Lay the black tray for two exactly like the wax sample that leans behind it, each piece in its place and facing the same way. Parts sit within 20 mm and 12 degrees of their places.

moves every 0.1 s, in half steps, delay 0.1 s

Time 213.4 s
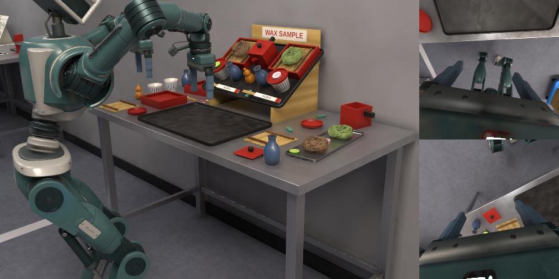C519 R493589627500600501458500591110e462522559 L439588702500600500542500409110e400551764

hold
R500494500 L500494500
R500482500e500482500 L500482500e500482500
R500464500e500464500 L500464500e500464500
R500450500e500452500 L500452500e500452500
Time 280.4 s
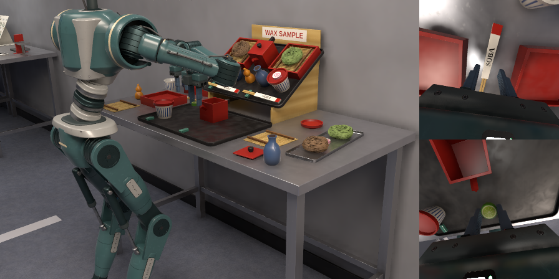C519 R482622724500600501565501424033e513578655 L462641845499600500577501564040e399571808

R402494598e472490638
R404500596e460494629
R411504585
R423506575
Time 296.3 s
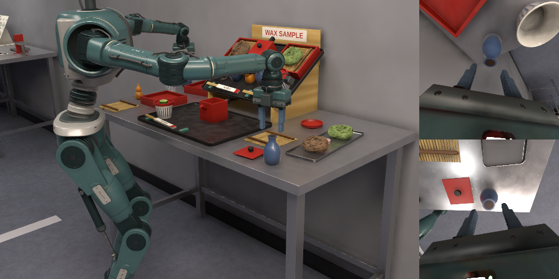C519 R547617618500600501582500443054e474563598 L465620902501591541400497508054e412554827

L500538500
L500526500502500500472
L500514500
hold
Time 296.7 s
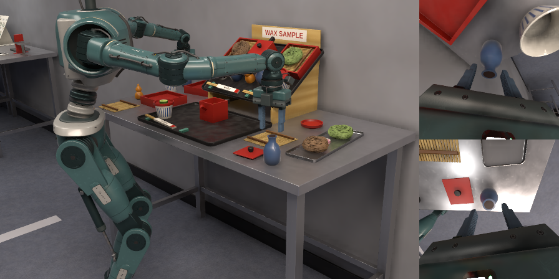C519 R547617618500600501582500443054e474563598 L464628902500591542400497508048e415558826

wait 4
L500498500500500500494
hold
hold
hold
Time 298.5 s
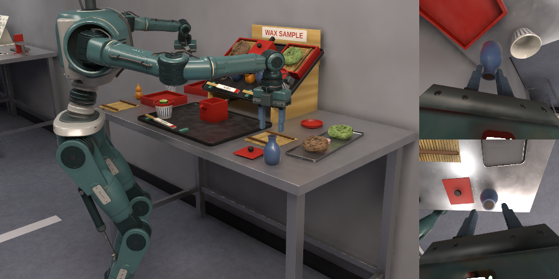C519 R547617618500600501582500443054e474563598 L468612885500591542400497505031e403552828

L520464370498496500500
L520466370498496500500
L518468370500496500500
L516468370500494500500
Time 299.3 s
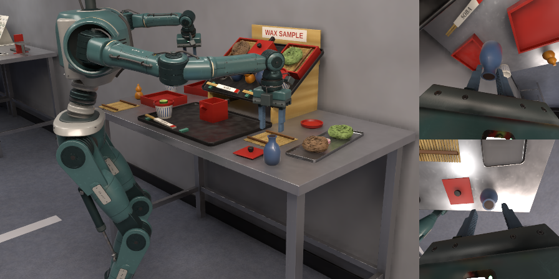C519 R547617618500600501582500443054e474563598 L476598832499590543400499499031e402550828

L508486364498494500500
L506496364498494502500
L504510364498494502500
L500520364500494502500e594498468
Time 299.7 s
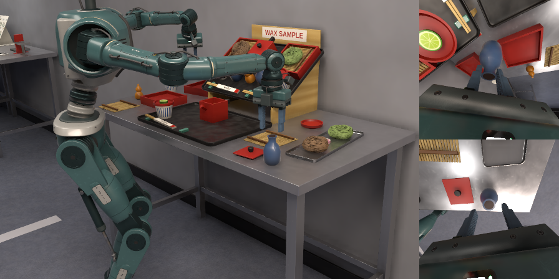C519 R547617618500600501582500443054e474563598 L477595804498591542400500495031e416548826

L494532366500494502500e595488460
L490540368498494502500e595468450
L486544370498492500500e597464438
L480544374500492500500e597474428
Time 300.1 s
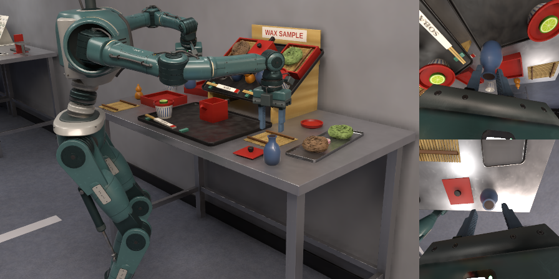C519 R547617618500600501582500443054e474563598 L476603773496591541400500490031e440544815

L472544374498492500500e593478418
L464544381498492502500e587494411
L460544395500492502500
L461546415498492502500
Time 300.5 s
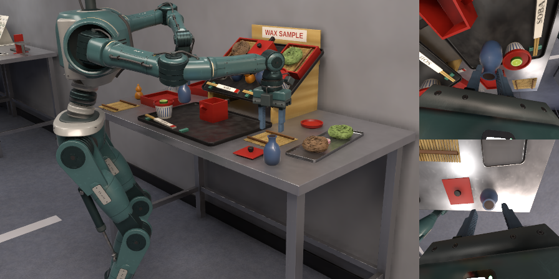C519 R547617618500600501582500443054e474563598 L470611751494591541401500486031e455541802

L467544441498494500500
L477538464498496500500
L488522482
hold
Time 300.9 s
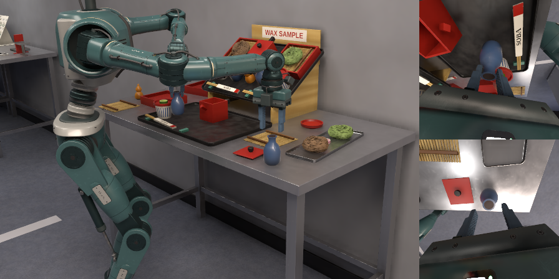C519 R547617618500600501582500443054e474563598 L464620739492591540402499482031e464548790

hold
hold
R502514502 L500508502
R502530502502500500500 L500518502
R500542502 L502526502502498500500
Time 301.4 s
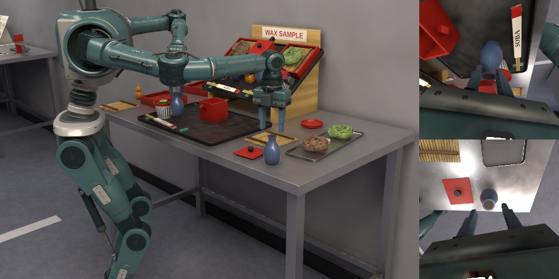C519 R548619618500600501582500443054e475564599 L464621739492591540402499482031e464549790

R500544500 L502526500
R500538500 L498522500500500500500
R500526500500500500472 L500518500498502500513
R500512500 L500510500500500500500
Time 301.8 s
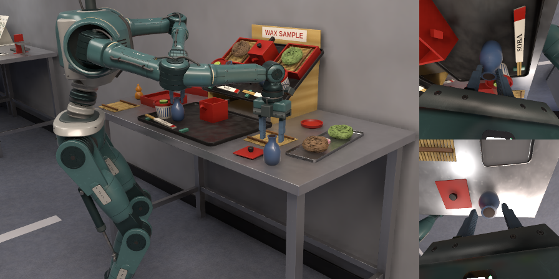C519 R548626618500600502582501443054e474567600 L464626740492591540402500481031e464551789

hold
hold
R500500500
hold
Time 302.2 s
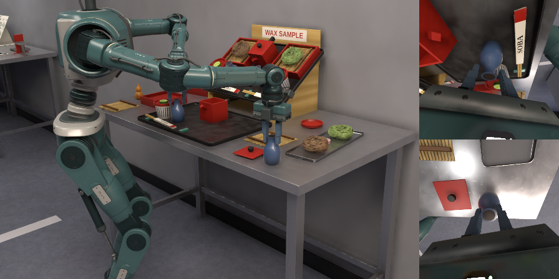C519 R548628618500600502582501443031e474568600 L464627740492591540402500481044e464552789

R500500500500500500494
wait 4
R500480500 L500468500
R498460504 L500442504
R490448516 L498450518498498498500
R479450534 L495480540496494498486
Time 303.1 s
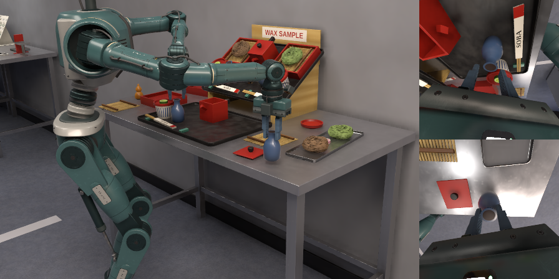C519 R547623619500600502582501443031e474566599 L464620740492591540402500481044e464549790

R463452561 L495498568492488498500
R447454585 L495504592490484498500e420490595
R434468605 L496504616488482498500
R428484615 L498506630488480496500
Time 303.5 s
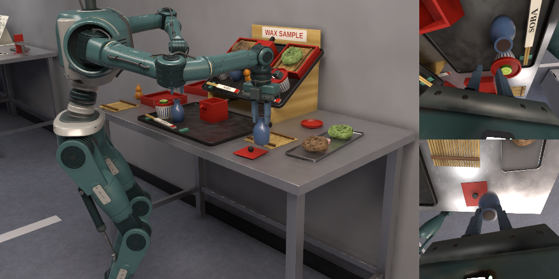C519 R539613633501600502582500443031e473563596 L463619756490594534404500473030e453547805

R424496619 L500508636488476496500
R426498619 L506510636488476494500
R424502619 L510510638488476494500
R424506619 L514512638488478492500
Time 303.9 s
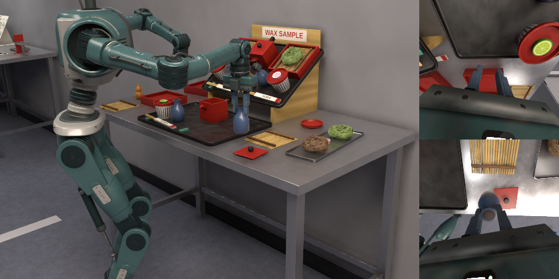C519 R521613660501600502582500443031e475566600 L464621788488597522411499455030e417549826

R426508619 L518514636490478492500
R426510617 L522516636490476492500
R426512617 L526516636490476492500
R426514615 L530518636490478490500
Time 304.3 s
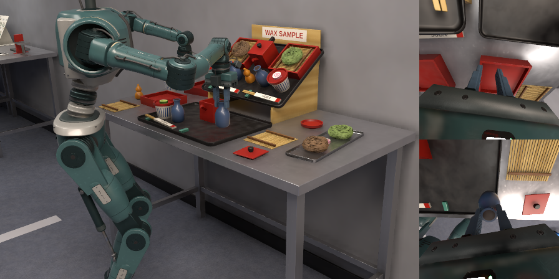C519 R506615685500600502582501443031e480570614 L468624817490599512419499441030e403551828

R432514605 L536520633490478490500
R441514589 L538520629490478490500
R457516567e505508536 L538520617492480490500e542498495
R471516546e503508540 L536520599494482490500
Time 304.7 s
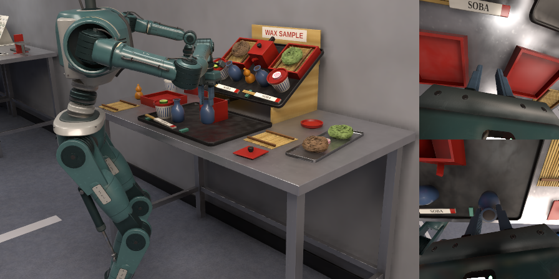C519 R494618702500600502582501443031e482572626 L473628841494600504428498430030e404551828

R486508524 L531518576498486492500
L523520550500492496500
L514512524500496498500
hold
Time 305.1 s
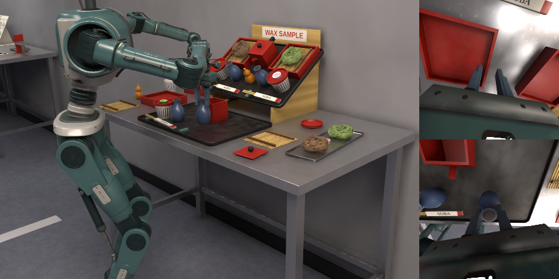C519 R492619707500600502582501443031e482573632 L478633856497600501434499425030e415552826

hold
hold
R500508498 L502514496
R502518498 L502526496500502498500
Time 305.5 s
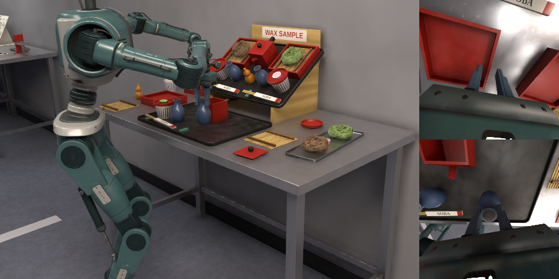C519 R492620707500600502582501443031e482573632 L478633855498600501435500424030e415552826

R502526498 L502534496
R500526500 L500536498
R498524500 L500532500
R500520500498498500513 L500524500500500500470
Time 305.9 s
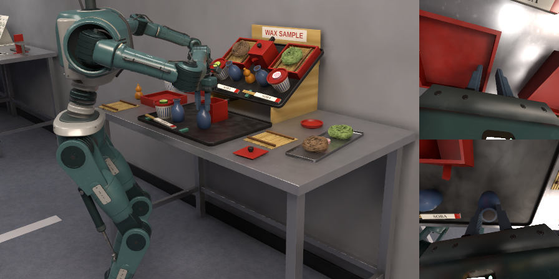C519 R492625707500600502582501443031e481575631 L479640855498600501434500425030e416554826

L500512500
R500502500500500500500
hold
hold
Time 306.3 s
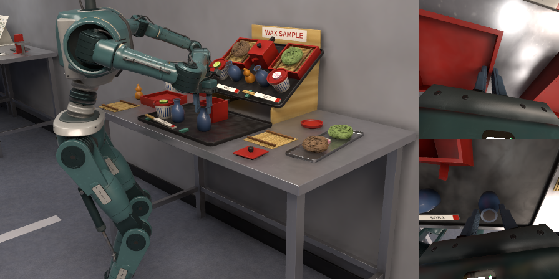C519 R492627707500600501583501443044e481576632 L478642855498600501434500425007e417555826

hold
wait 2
R500468500 L500458500
R500440496 L500416500
R498442480500494500500 L502390500
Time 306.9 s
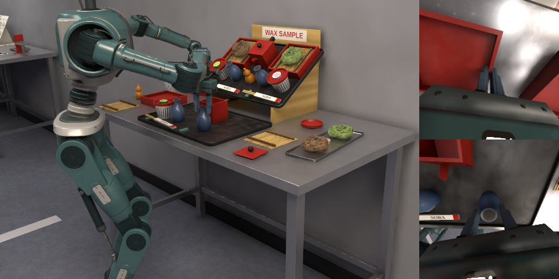C519 R492623707500600501582501443044e482574631 L478637855498600501434499425006e415553826

R495466458500486500500 L498388496
R495476430500474500500 L488384486500508500500
R492478404500466500500 L474382472500516500500
R490478380500458500500 L455386455500524498500
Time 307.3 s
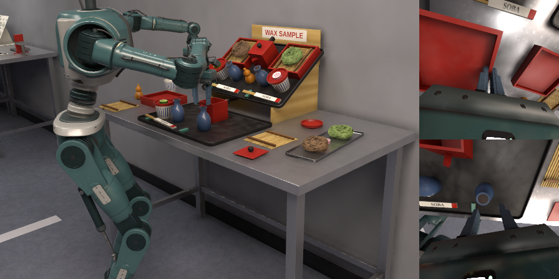C519 R491615696500600501589500455044e481570618 L477614853498600501432499427006e406549828

R488480368498452500500 L447392441500532498500
R488480362498450502500 L445396429500540500500
R488484360498450502500 L451402419502544500500
R490486358500450500500 L456420405502548500500
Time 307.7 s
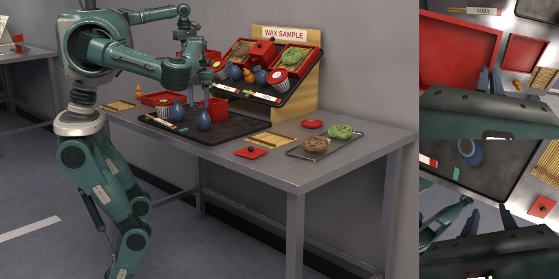C519 R489611672500600501599500483044e474567599 L468594843499600501419499442006e396549828

R488488358500450500500 L462440391500552500500
R488488358498450500500 L476462378498556500500
R488490358498450502500 L494478370498556500500
R490492358498448502500 L512488366500554500500
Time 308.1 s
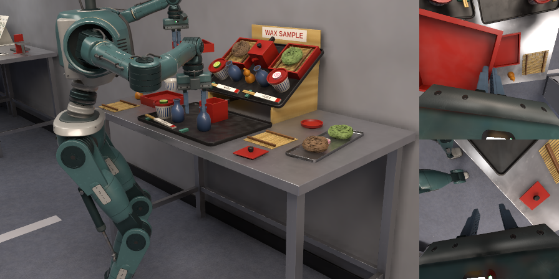C519 R487608643501600501598499519044e454561575 L461581821499600502403500474006e390550828

R490494360498450500500 L528490366500552500500e564470499
R488496372498454500500 L542490369498550500500e580456495
R490496390500460500500 L554492375496546498500
R493498416500470500500 L562496379498544498500
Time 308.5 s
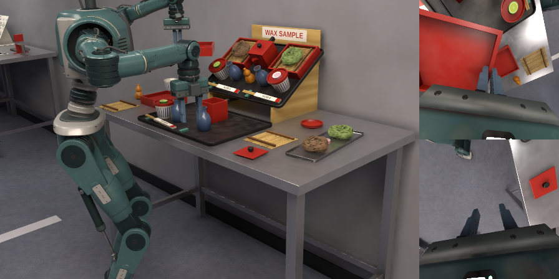C519 R484607614501600500586499551044e429553562 L466579794499600502401499512006e403544828

R497498442498478500500 L570502381498542498500
R500500470498488500500 L572520391498538498500
L572540399498534498500e601476452
L570562407498530498500
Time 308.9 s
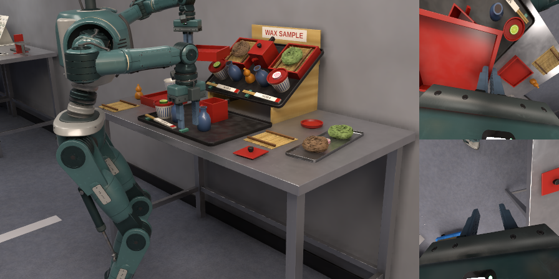C519 R483606601501600500576499565044e419550560 L481581768499600501410499543006e431535819

L573574411498528498500
L575578413498528498500
L575576415498528498500
L575578417498526498500e581526425
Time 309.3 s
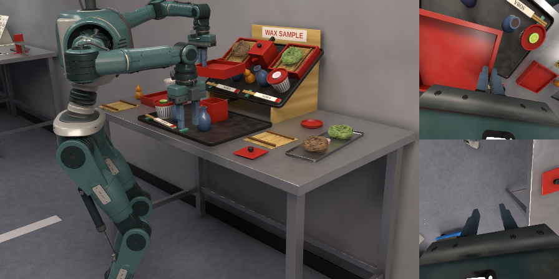C519 R483606601501600500576499565044e420550560 L494594752499600501419499559006e446536809

L575580421498524498500
L573588427498522498500
L565596437498518498500
L545600455498512498500
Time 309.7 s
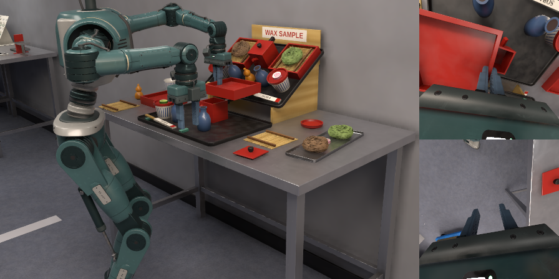C519 R483606601501600500576499565044e420551560 L510614735498600501432498573006e464546789

L526596474498508496500e521548462
L510578488e510534480
L504556496
L500530498
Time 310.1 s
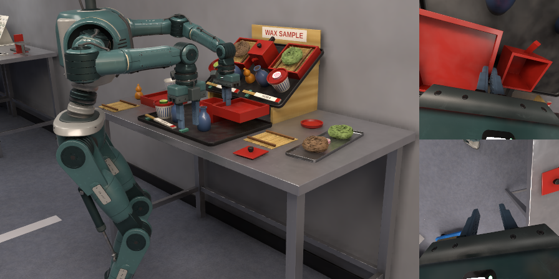C519 R483606601501600500576499565044e420550560 L515630730499600502435498576006e467553783

hold
hold
hold
L498518500496500498500
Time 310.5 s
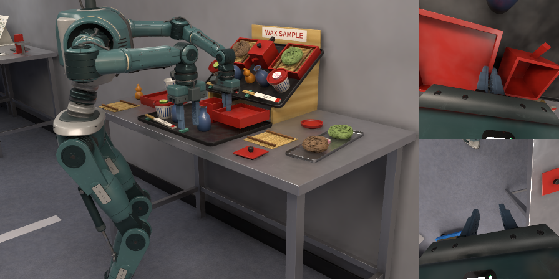C519 R483607601501600500576499565044e420550560 L515634730500600501435499576006e467555783

L498536500494500498500
L498538500
L500522500498500500512
L500510500
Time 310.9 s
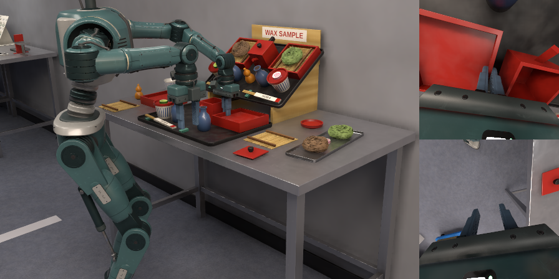C519 R483606601501600500576499565044e420550560 L514640730500600499435501576006e467559783

hold
hold
hold
hold
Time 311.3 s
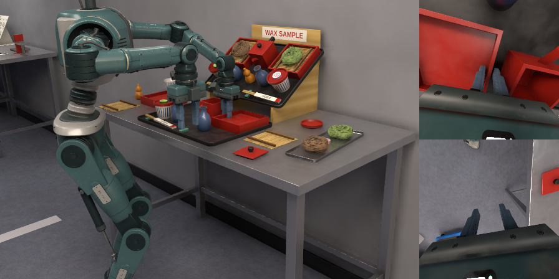C519 R483606601501600500576499565044e420550560 L515641730500600498435501576018e467559783

R510508512500500500484 L500468500
R524516528 L500434500
R545522547 L502414500e500452510
R559524563 L498420500500500500540e498456512
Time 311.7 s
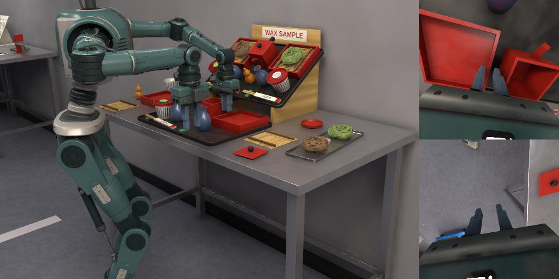C519 R488609606501600500576499565028e427553562 L515630730500600498435501576018e466554785

R573524579 L486442512500496502540e488466522
R581524587 L470464526498490504535
R584526593e607532562 L453478545496484506500
R583528591 L437480559492478506500
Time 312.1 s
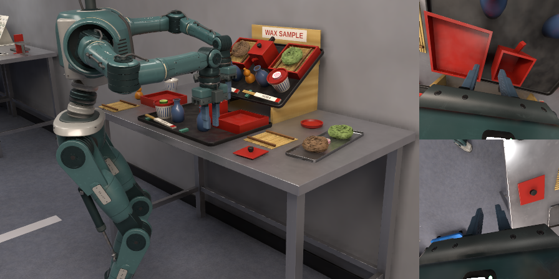C519 R504615624500600500576500565028e449561572 L509621735498600497430501572052e462548793

R583530591 L423482575490472508500
R581534589 L415484587488466510500
R581534589 L416486593486464510500
R581536589 L418488595486460510500
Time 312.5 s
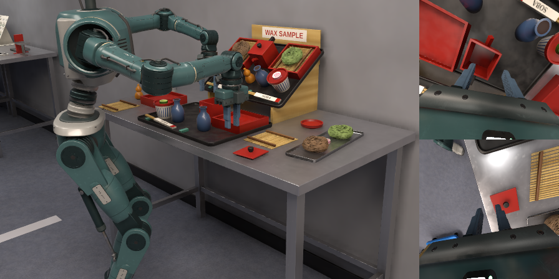C519 R519621640500600500576500565028e464566585 L495617750495599490418502557060e450548807

R583538587 L424490601484458510500e375502574
R581542585502500498500 L430492605482454510500
R571544575 L440492609480452508500
R559544561 L450492611478448506500
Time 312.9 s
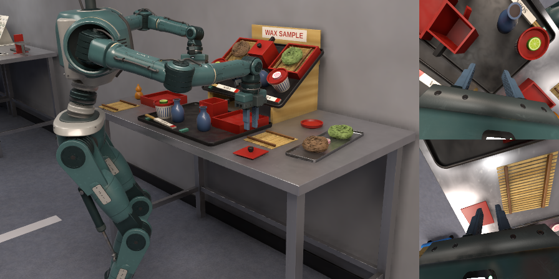C519 R536629658499600501576500565028e477570607 L480615772495597477404501528060e424549824

R543540541 L466492617476442502500
R528534526 L484492622474438500500
R514522510 L510494624472436498500
R506510502 L534498621472434496500
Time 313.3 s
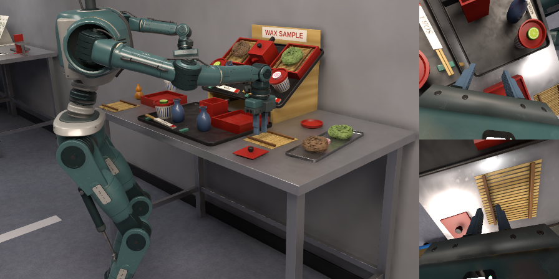C519 R543637667500600501576500565028e482573625 L474613800510590458402501480060e395551828

L558512609476438492500
L574530595480444488500
L581558579482450488500
L581580567486456490500
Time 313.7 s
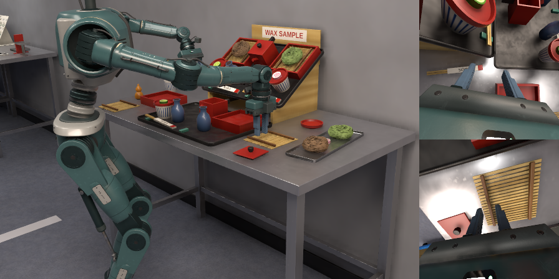C519 R544637667500600501576499565028e482573625 L485617818532582453416501445060e396552828

L571586551490464490500e572518495
L557580535494472492500
L540564521498482494500
L528550508498490496500
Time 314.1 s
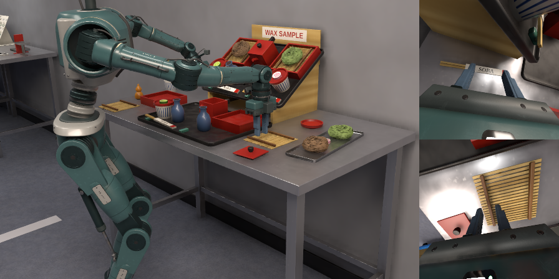C519 R544637667500600501576499565028e482573625 L498634828547576456432500427060e410556827

L534528491e526526490
L544510479e528524490
L540502477e528516492
L528500486e518510494
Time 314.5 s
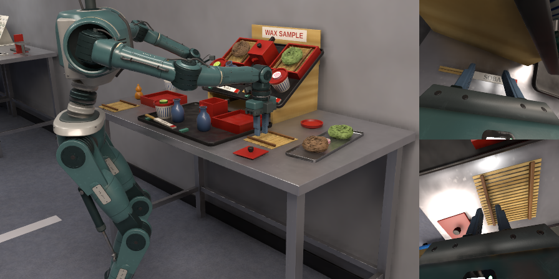C519 R544637666500600501576499565028e482573625 L506639826550575456434501425060e417561825

L514500494
hold
hold
hold
R500510500
